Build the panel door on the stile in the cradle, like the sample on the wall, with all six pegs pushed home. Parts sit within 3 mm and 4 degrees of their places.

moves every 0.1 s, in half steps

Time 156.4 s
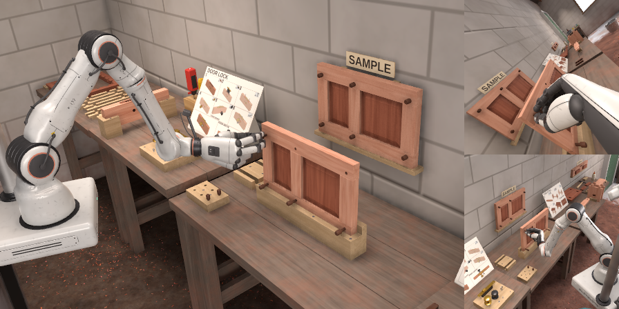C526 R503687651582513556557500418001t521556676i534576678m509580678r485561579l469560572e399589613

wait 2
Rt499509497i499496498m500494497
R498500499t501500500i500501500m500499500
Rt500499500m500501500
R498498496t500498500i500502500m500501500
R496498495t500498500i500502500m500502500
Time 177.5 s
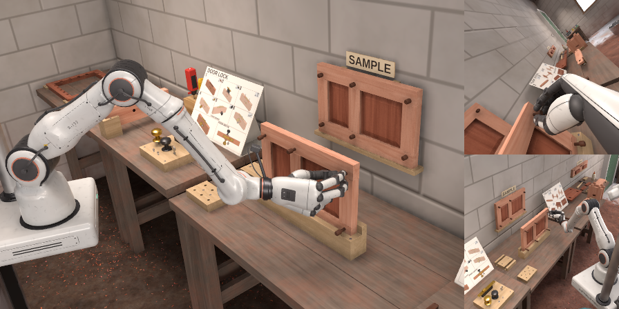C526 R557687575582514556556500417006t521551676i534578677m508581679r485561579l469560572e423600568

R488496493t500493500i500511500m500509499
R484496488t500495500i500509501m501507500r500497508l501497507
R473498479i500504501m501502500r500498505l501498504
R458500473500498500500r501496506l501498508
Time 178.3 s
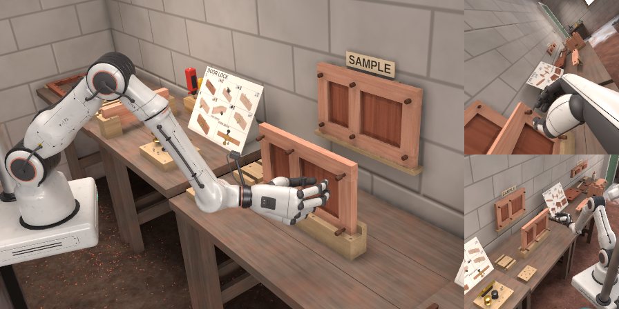C526 R540687569576517562563503422022t521545676i534588678m509589677r486557593l470555584e416592561

R457502519499472513500r500500501
R461502523497472512500
R463502527497474512500
R466502526497474512500
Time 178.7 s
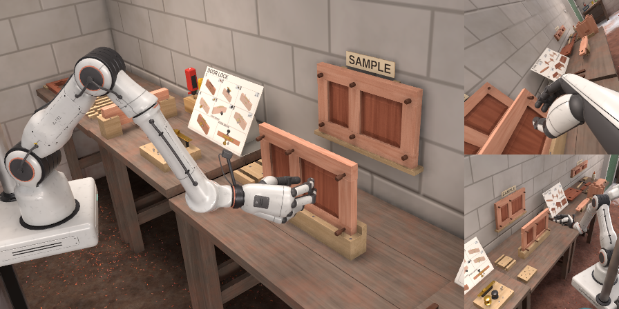C526 R531688574561524575576509435022t521545676i534588678m509589677r486557594l470555585e411587557

R474500520497480510500
R484500511497486505500
R490500506
R495498501499498502500
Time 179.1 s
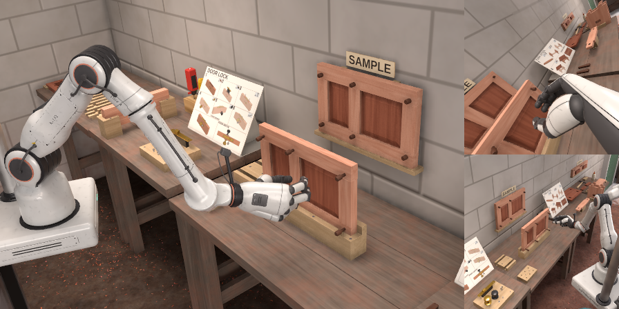C526 R527689577552528581582511443022t521545676i534588678m509589677r486557594l470555585e409586556

hold
hold
hold
hold
R498498503
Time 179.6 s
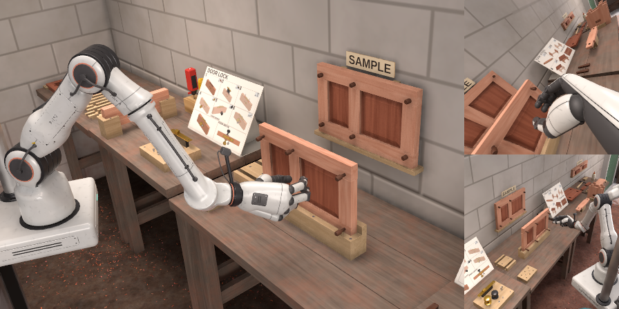C526 R527689577552529581582512443022t521545676i534588678m509589677r486557594l470555585e409585556

hold
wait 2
Ri500501500
R497496501t520507500i502519503m500507503r500500502
Rt554530489i504559497m500541508r499500524l500499505
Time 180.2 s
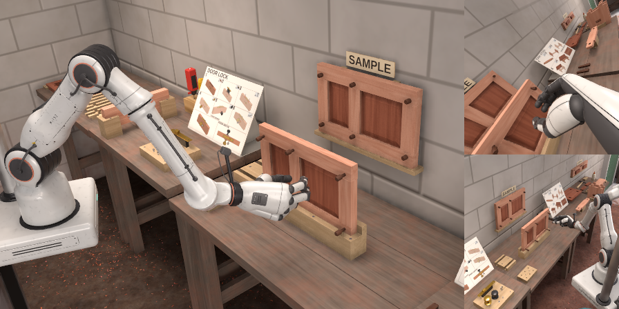C526 R527689578552529581582512443024t526546677i535593679m509590678r486557594l470555585e409585556

Rt568556468i504586481m499585498r495538569l495511541
Rt550574446i501585463m497600478r488611565l482559563
Rt505576439i499551470m497579465r491639521l468607535
Rt487548460i499523482m498541473r494607476l477600499
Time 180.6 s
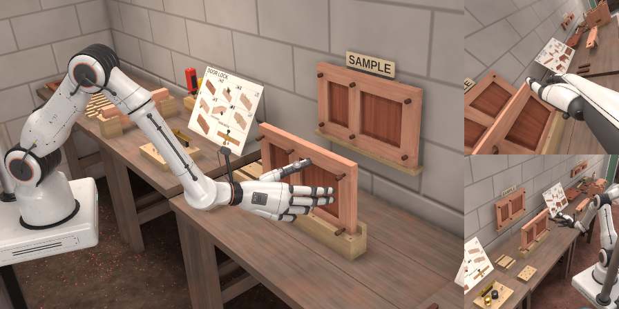C526 R527689578552529581582512443049t598625623i538692649m507698663r476658669l449611650e409585556

Rt487518485i500510491r501533483l491550484
Rt495500503i501499500m499496503r501503497l499511491
Rt495489514i502484514m500429529r502467519l500492506
Rt484480522i503466525m501362500r506395513l511441517
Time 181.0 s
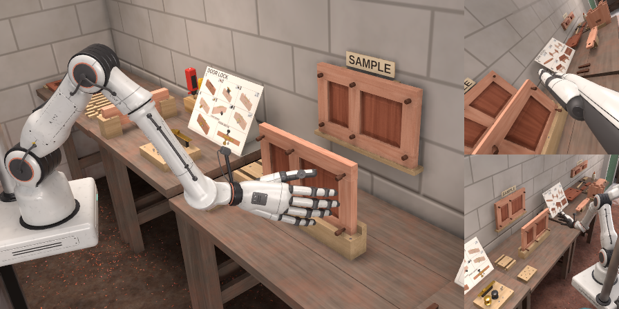C526 R527689578552529581582512443031t582641613i538694648m506693665r476688654l441662632e409585556

Rt471473521i502464524m501364440r509363458l525395486
Rt471479512i501475514m501421418r508401421l526405442
Ri500487506r504464429l522456431
Rt491497499l508495462
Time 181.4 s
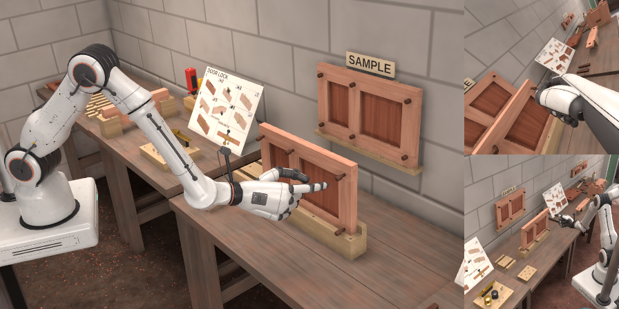C526 R526689578552529581582512443000t549614633i541658671m508556600r486553595l470552590e409585556

Rt498496502m500500491r500500493l499501489
R500500500t500497501m500501493r500501494l499501496
R508500507t500497501r500500497l500500497
R520498514t500499500r500500497l500500498
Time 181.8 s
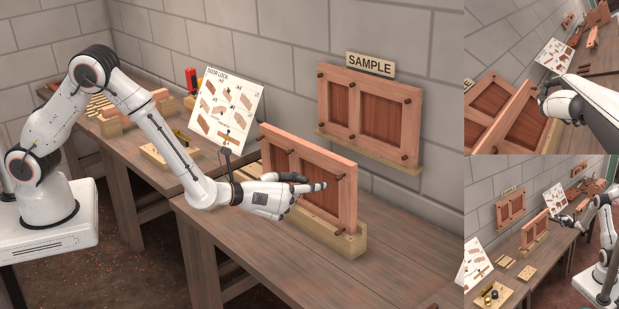C526 R527689578552529581582512443000t547611634i541656672m508557591r486553585l469553578e409586557

R529498522t499500500r500501498
R534498525
R530498524
R526498520
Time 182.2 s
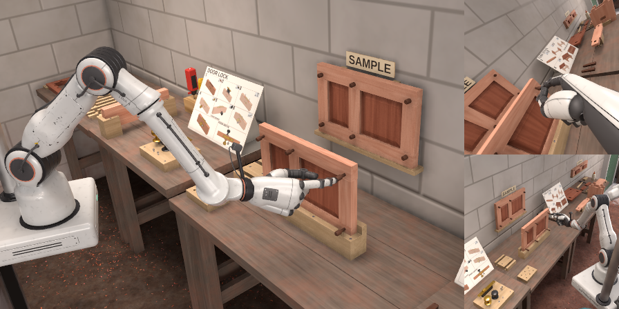C526 R535689583551528581582512444000t546611634i541656672m508557591r486554583l469553577e412588559

R520496521
R518496525500500500500
R520494526
R521496524i501498501
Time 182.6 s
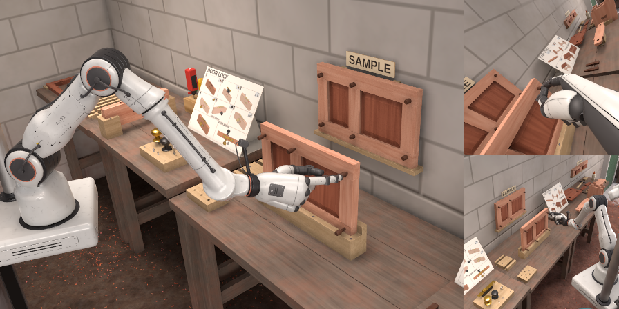C526 R539689587553528580581512443000t546611634i540657672m508557591r486554583l469553577e414590562

R516498521
R509498519
Ri502498501
R508500518
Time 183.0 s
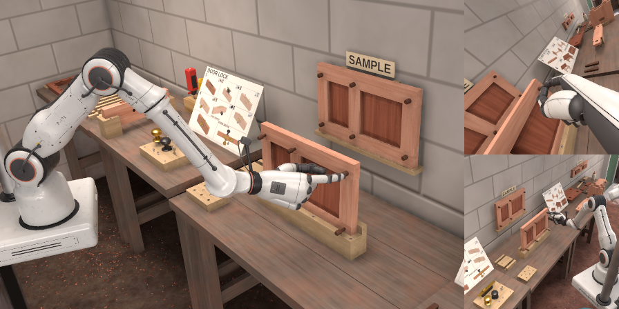C526 R541689588555528579579512440000t546611634i540657672m508557591r486554583l469553577e414590563

R507500516
hold
R505498515i503498501
R500498512
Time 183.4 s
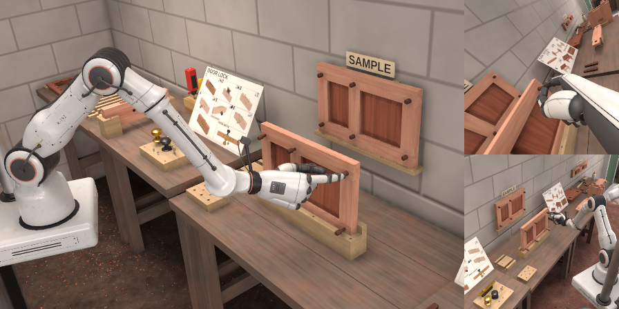C526 R541689588556528578579512440000t546611634i540657672m508557591r486554583l469553577e414590564

R490498506i503497501
R473498491
R452498483
R425498505i500497501
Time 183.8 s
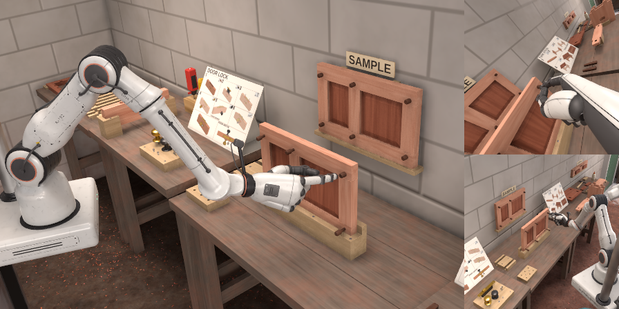C526 R534689586553529580581512442000t546611634i543654673m508557591r486554583l469553577e412588562

R409498541i498501500
R407500580
R415500598i498502499
R422500605
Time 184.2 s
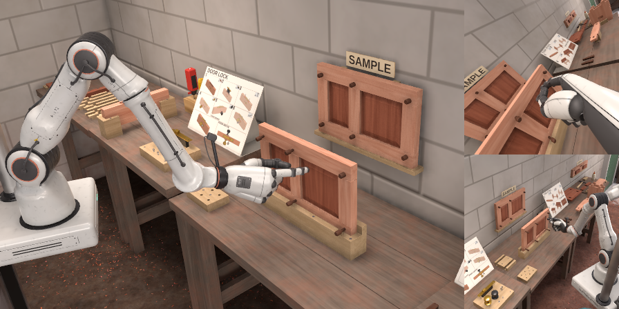C526 R517689601552529580581512443000t546611634i541655673m508557591r486554583l469553577e405580569

R430498603
R442498591
R452500581
R467498564
